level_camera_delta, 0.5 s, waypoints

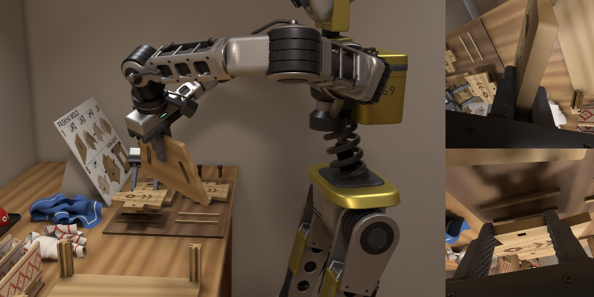R -229 563 1569, -5 77 -63, 100 0 -8, 55. L -117 321 1106, 13 90 41, -63 39 -66, 11. Base. Camera 1388, 0 27 96, 100 0 0

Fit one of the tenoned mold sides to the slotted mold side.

R500480495503494507490 L498504510500496494489 B500500500
